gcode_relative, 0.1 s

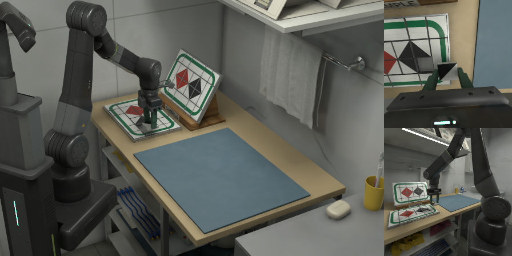R 460 -105 69, 0 0 -100, -56 -83 0, 47. Base. Camera -1330 -1089 1215, 79 36 -50, 42 -91 2

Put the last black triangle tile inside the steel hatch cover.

G91 G1 X10.3 Y13.7 Z-3.6 A-0.1 B-0.1 C-0.7 S37.5
